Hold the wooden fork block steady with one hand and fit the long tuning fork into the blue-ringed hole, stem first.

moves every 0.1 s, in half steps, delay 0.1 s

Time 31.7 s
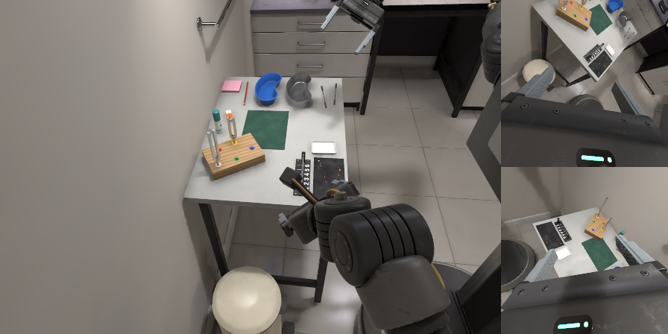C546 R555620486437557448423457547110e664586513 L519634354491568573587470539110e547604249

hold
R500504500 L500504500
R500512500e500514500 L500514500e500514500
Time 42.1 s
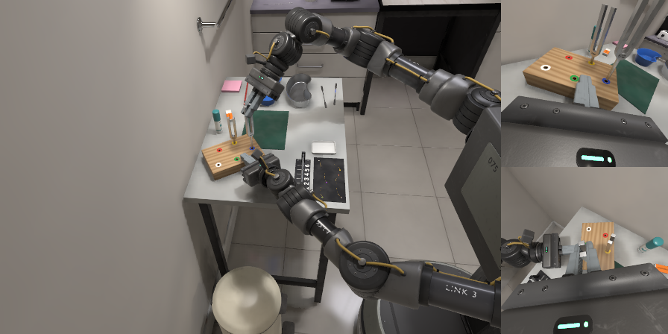C546 R484657454442569457440499580009e577634499 L480690445446524581583500555000e548669334

hold
hold
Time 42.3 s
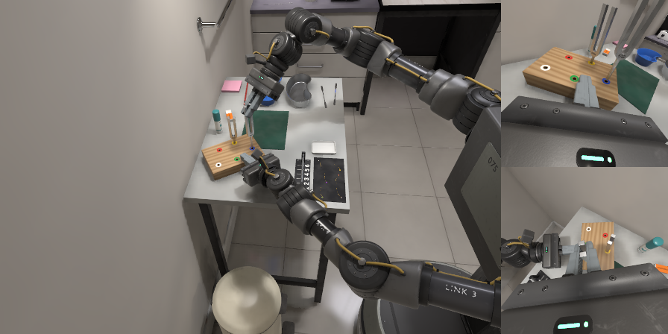C546 R484657454442569457440499580009e577634499 L480690445446524581583500555000e548669334

hold
hold
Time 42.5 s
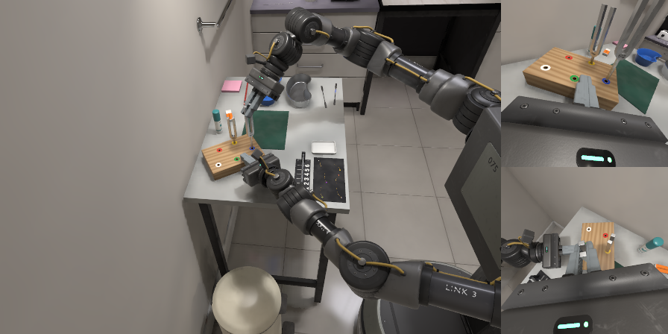C546 R484657454442569457440499580009e577634499 L480690445446524581583500555000e548669334

hold
R499504498
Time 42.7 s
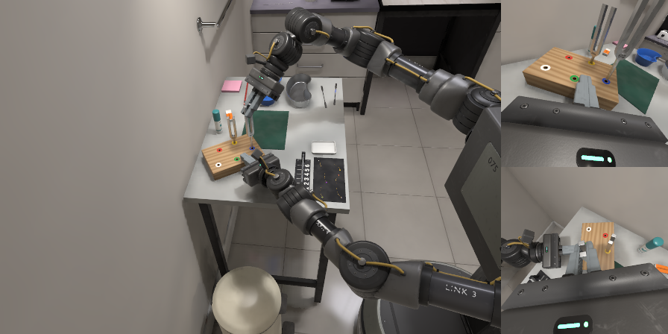C546 R484657454442569457440499580009e578634499 L480690445446524581583500555000e548669334

R499506498
R499508498e507496505
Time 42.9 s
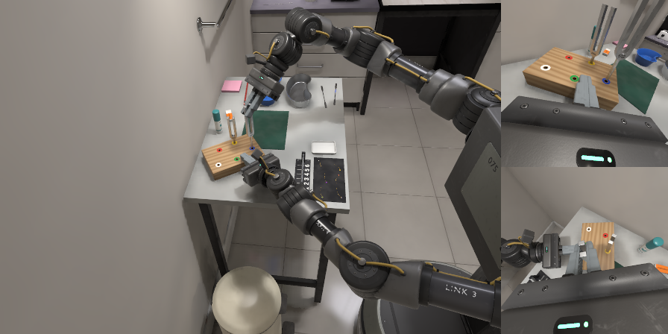C546 R484657454442569457440499580009e577634499 L480690445446524581583500555000e548669334

R500506500e506488504
R500506500
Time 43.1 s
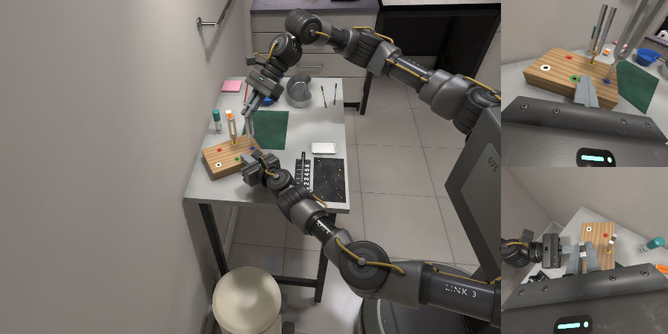C546 R484658454442569457440499580009e578633500 L479690445446524581583500555000e548668334

R501508502
hold
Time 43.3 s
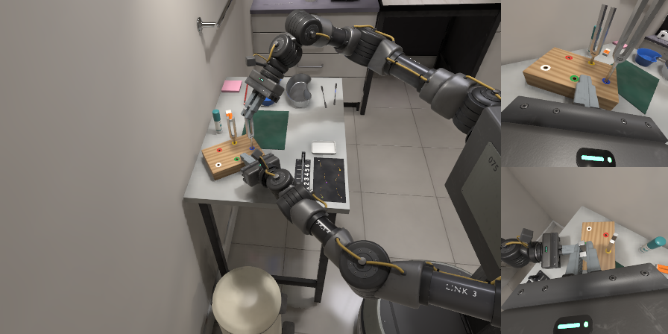C546 R484658454442569457440499580009e579633500 L480690445446524581583500555000e548669334

hold
hold
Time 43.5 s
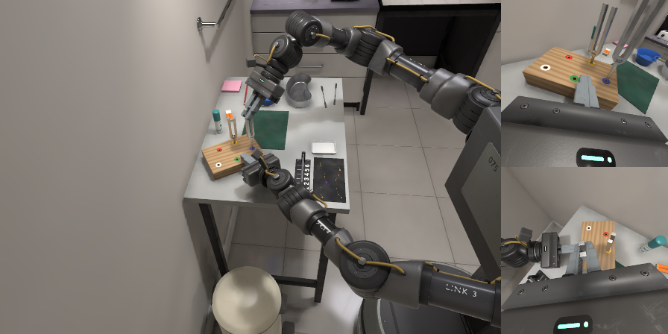C546 R484659454442569457440499580009e579633500 L480690445446524581583500555000e548669334

R499506498
R500514500
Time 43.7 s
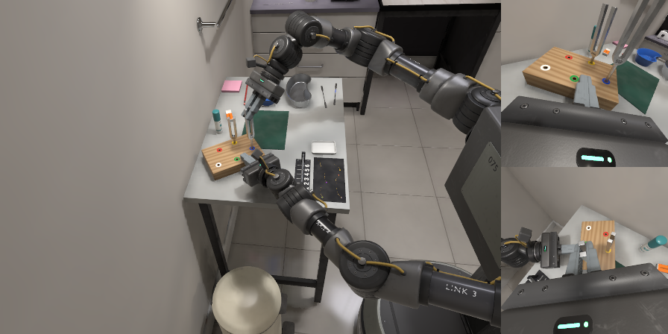C546 R484659454442569457440499580009e579634500 L480690445446524581583500555000e548669334

R500522500
R500524500
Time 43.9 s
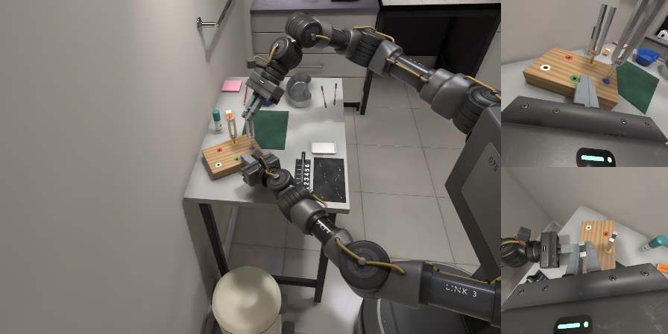C546 R484661454442569457440499580009e579635500 L480690445446524581583500555000e548669334

R500522500
R498516501
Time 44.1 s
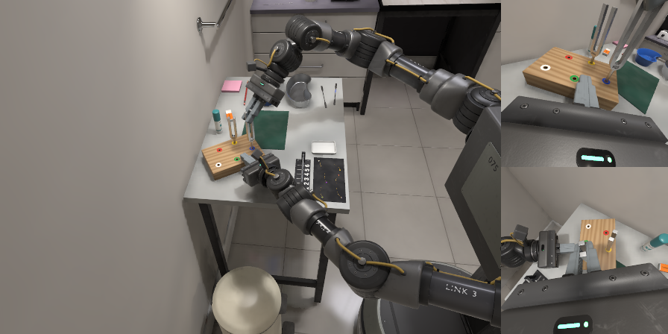C546 R484663454442569457440499580009e579636501 L480690445446524581583500555000e548669334

R498512501
R500510500
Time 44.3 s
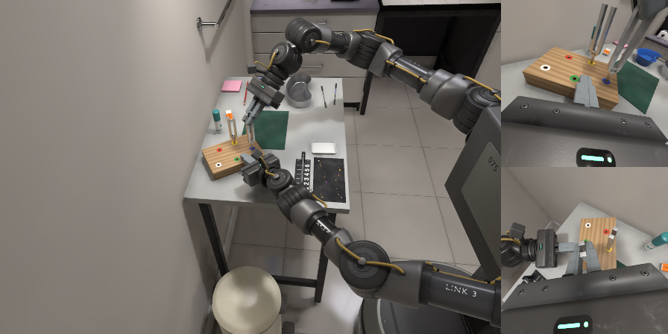C546 R484664454442569457440499580009e580637501 L480690445446524581583500555000e548669334

hold
hold
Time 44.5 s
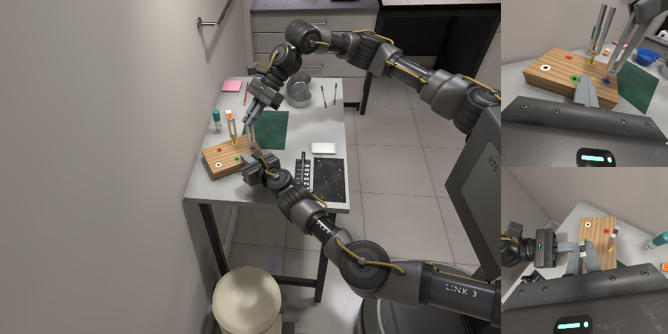C546 R484665454442569457440499580009e580637501 L480690445446524581583500555000e548669334

hold
hold
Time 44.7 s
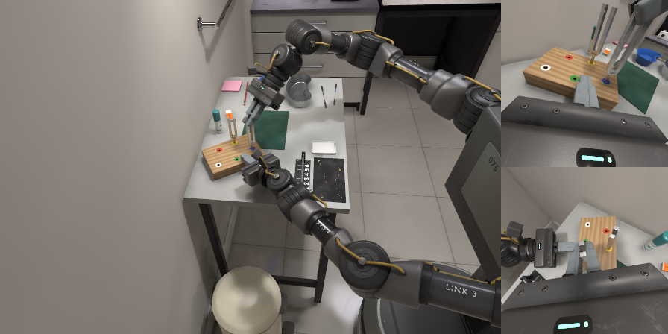C546 R484665454441569457440499580009e580637501 L480690445446524581583500555000e548669334

hold
R500502500500500500537
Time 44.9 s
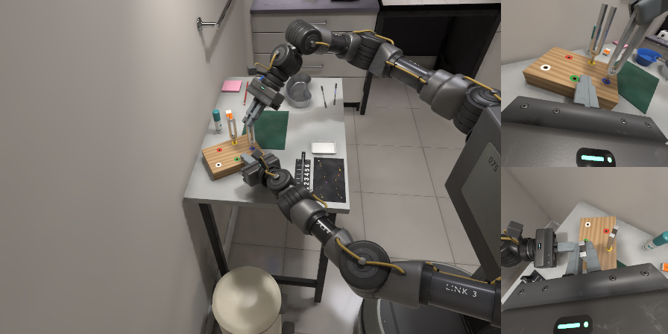C546 R484665454442569457440499580009e580637501 L480690445446524581583500555000e548669334

hold
hold
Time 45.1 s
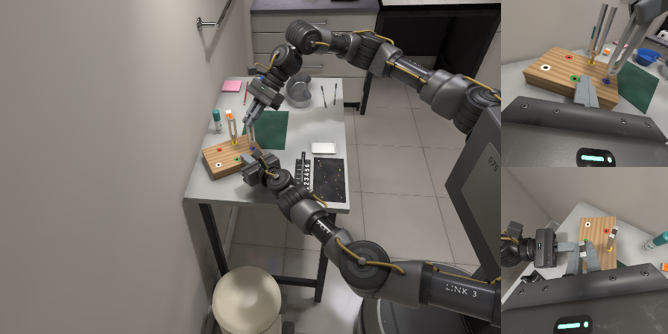C546 R485665454441569457440498580009e580637501 L480690445446524581583500555000e548669334

hold
R497500499
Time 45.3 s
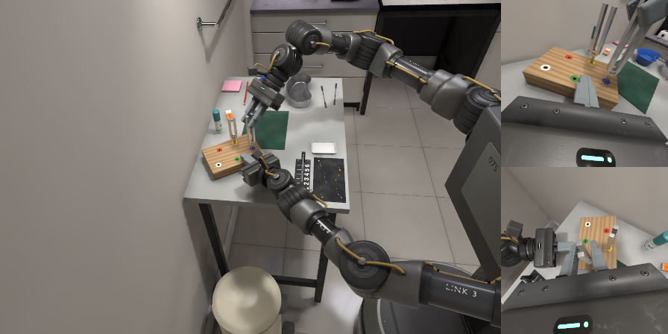C546 R485665454441569457440499580037e580637501 L480690445446524581583500555000e548669334

hold
R504496503
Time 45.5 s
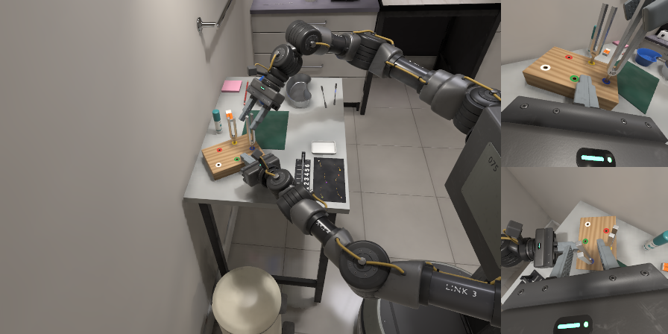C546 R484665454442569457440499580046e580637501 L480690445446524581583500555000e548669334

R513488509
R525478519 L499500498
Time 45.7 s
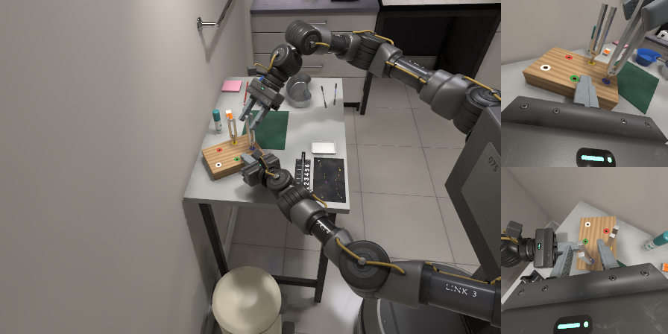C546 R485665454442569457440499580046e581637502 L480690445446524581583500555000e548669334

R535470526 L501488497
R540462532 L504472494499500498510
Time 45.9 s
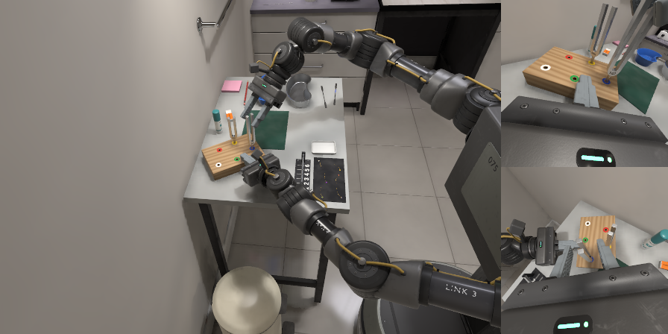C546 R487663456441569457440499580046e583636503 L480690445446524581583500555000e548668334

R542450531e533472517 L511452486500500500507
R540434527e530454512 L521444465500500500523
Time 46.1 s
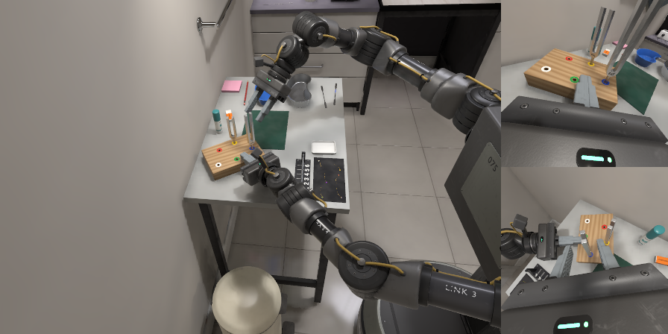C546 R491659460441569457440499580046e587634505 L480687445446524581583500555000e546667331

R535418523e528440507 L539446439
R528412517e521430499 L555452416500500500539
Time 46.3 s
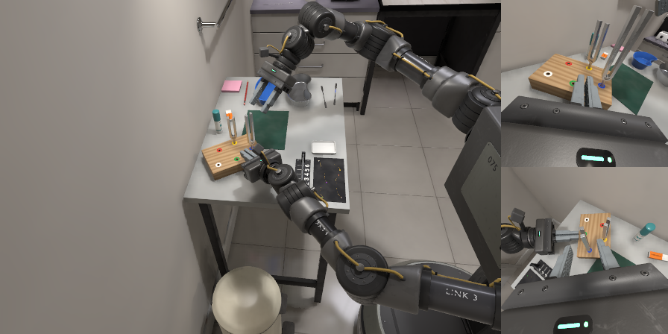C546 R495652462441569457440499580046e590628506 L482682441446524581583500556010e543666323

R522420514e518438496 L562456403
R516442510e511456495 L560460409500500500524
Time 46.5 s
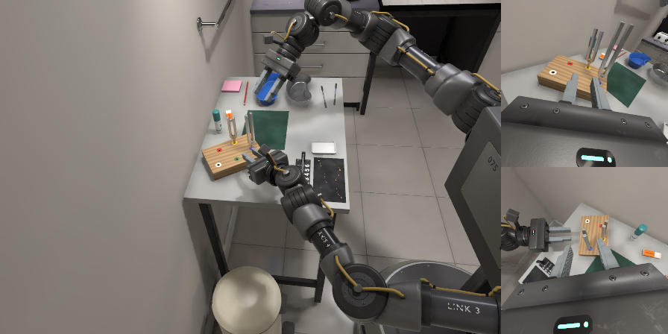C546 R498644464441569457440499580046e592622506 L488677432446524580583500556038e540667311

R510470506e505478497 L550466425
Re501490497 L538478446
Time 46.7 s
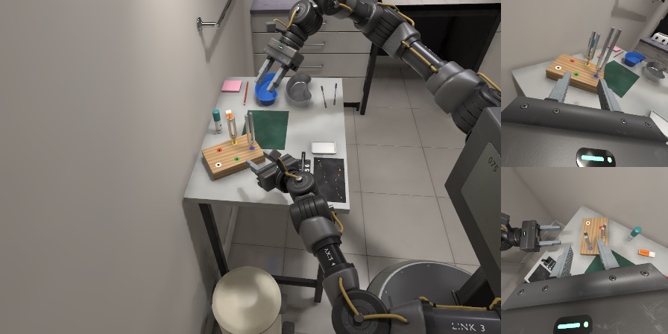C546 R499638465441569457440499580046e592619506 L494673424446524580583500556055e539666302

L519488471
hold
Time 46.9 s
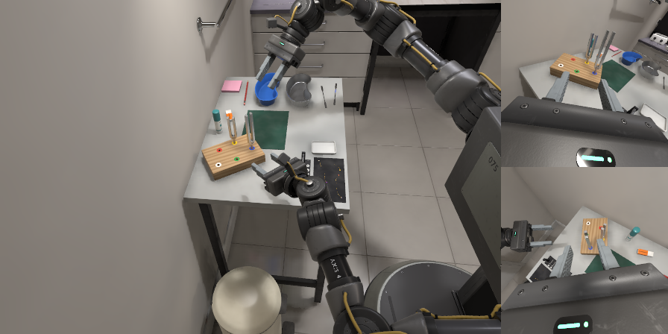C546 R500638465442569457440499580046e593619506 L497671419446524580583500556055e538666298

L500500500
hold
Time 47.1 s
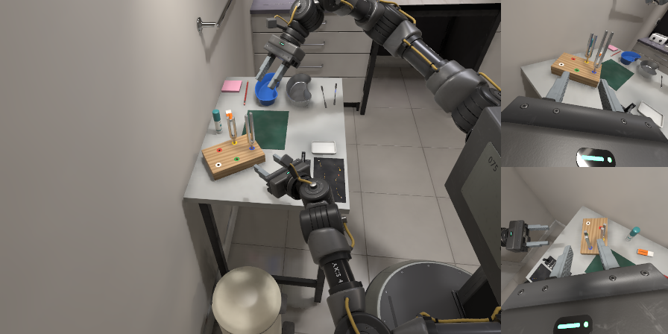C546 R499638465442569457440499580046e593619506 L497671418446524580583500556055e538666298

hold
hold
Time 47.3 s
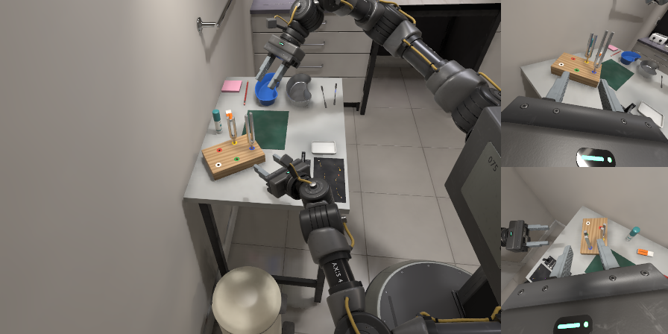C546 R499638465442569457440499580046e593619506 L497671418446524581583500556055e538666298

hold
hold
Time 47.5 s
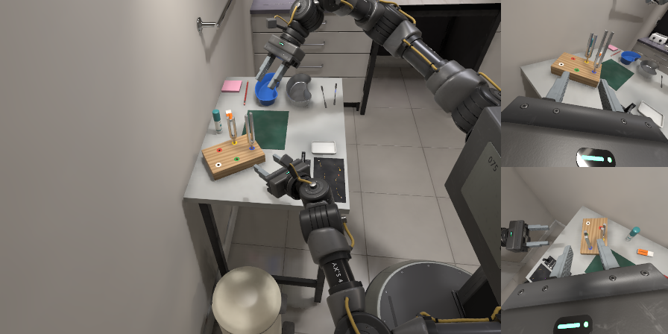C546 R499638465442569457440499580046e593619506 L497671418446524581583500556055e538666298

hold
hold
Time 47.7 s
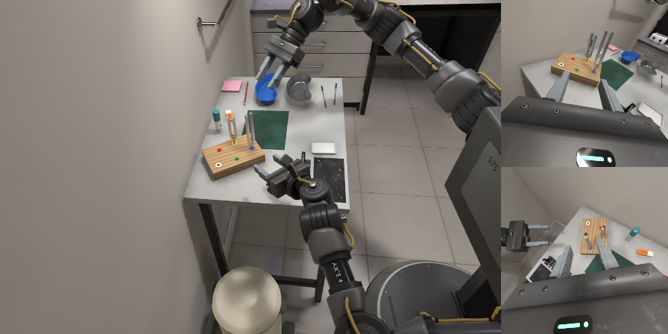C546 R499638465442569457440499580046e593619506 L497671418446524581583500556055e538666298

hold
hold
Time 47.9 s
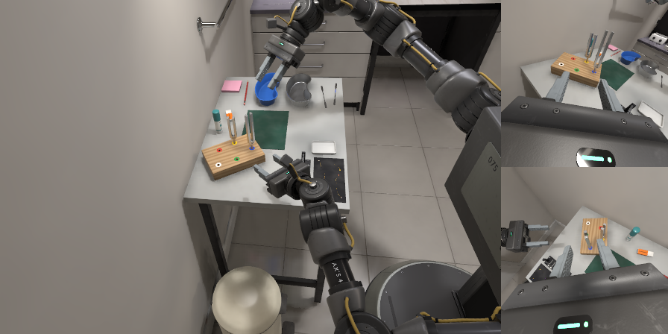C546 R499638465442569457440499580046e593619506 L497671418446524581583500556055e538666298

done
